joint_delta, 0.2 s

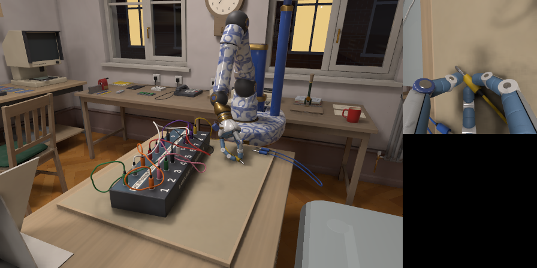R joints 7 24 -3 137 105 34 27, 486 63 28, 49 46 -74, -53 -52 -67, 15, tips 0 -20 147, 13 5 146, -12 4 146. Torso joints 507. Base. Camera 1405 236 478, -88 -31 -36, -33 94 1

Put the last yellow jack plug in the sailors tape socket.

R502483501500475496528485t500500500i490500496m510500496 B500500500
